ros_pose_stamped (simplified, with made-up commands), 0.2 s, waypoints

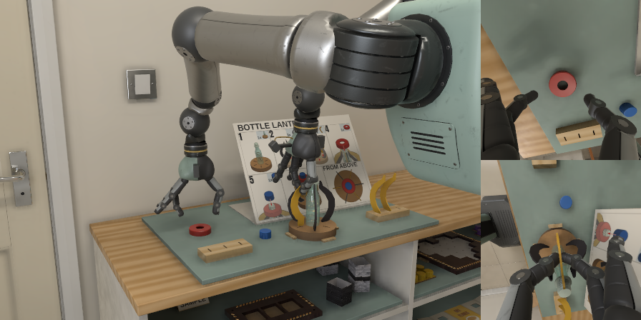R 509 33 140, 11 0 -99, 99 0 11, 0, tips 0 -9 144, 23 83 144, 0 5 146, -23 83 144. L 656 256 76, 0 0 -100, -39 -92 0, 74, tips 0 47 145, 23 -100 132, 0 -45 147, -23 -102 130. Base. Camera -399 685 458, 86 -46 -22, -47 -88 -1
right_pose: {position: {x: 0.5095, y: 0.0335, z: 0.1399}, orientation: {x: 0.705, y: 0.707, z: 0.037, w: 0.039}}
right_gripper: {position: 0.0000}
right_thumb: {thumb_x: 0.0000, thumb_y: -0.0088, thumb_z: 0.1435}
right_index: {index_x: 0.0230, index_y: 0.0832, index_z: 0.1436}
right_middle: {middle_x: 0.0000, middle_y: 0.0052, middle_z: 0.1457}
right_ring: {ring_x: -0.0230, ring_y: 0.0832, ring_z: 0.1436}
left_pose: {position: {x: 0.6565, y: 0.2561, z: 0.0761}, orientation: {x: 0.981, y: -0.196, z: 0.001, w: 0.000}}
left_gripper: {position: 0.0739}
left_thumb: {thumb_x: 0.0000, thumb_y: 0.0468, thumb_z: 0.1450}
left_index: {index_x: 0.0230, index_y: -0.0999, index_z: 0.1316}
left_middle: {middle_x: 0.0000, middle_y: -0.0448, middle_z: 0.1466}
left_ring: {ring_x: -0.0230, ring_y: -0.1016, ring_z: 0.1302}
base: {forward: 0.0000, left: 0.0000, turn_left: 0.000}

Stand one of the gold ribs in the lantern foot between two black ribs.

right_pose: {position: {x: 0.5097, y: 0.0348, z: 0.1381}, orientation: {x: 0.705, y: 0.707, z: 0.037, w: 0.039}}
right_gripper: {position: 0.0001}
right_thumb: {thumb_x: 0.0000, thumb_y: 0.0114, thumb_z: 0.1319}
right_index: {index_x: 0.0230, index_y: 0.0885, index_z: 0.1397}
right_middle: {middle_x: 0.0000, middle_y: -0.0268, middle_z: 0.1236}
right_ring: {ring_x: -0.0230, ring_y: 0.0885, ring_z: 0.1397}
left_pose: {position: {x: 0.6561, y: 0.2561, z: 0.0758}, orientation: {x: 0.981, y: -0.196, z: 0.001, w: 0.000}}
left_gripper: {position: 0.0747}
left_thumb: {thumb_x: 0.0000, thumb_y: 0.0472, thumb_z: 0.1450}
left_index: {index_x: 0.0230, index_y: -0.1027, index_z: 0.1291}
left_middle: {middle_x: 0.0000, middle_y: -0.0451, middle_z: 0.1466}
left_ring: {ring_x: -0.0230, ring_y: -0.1037, ring_z: 0.1288}
base: {forward: 0.0000, left: -0.0001, turn_left: 0.000}
